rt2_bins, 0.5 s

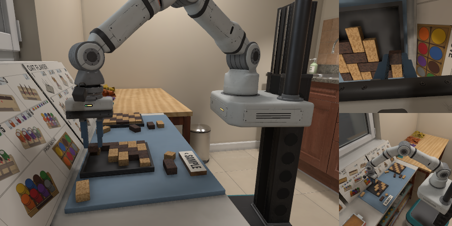R 600 377 62, 0 0 -100, 99 14 0, 24. Camera 432 945 278, -6 -97 -23, -100 6 1

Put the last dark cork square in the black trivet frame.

0 128 127 113 128 128 128 254
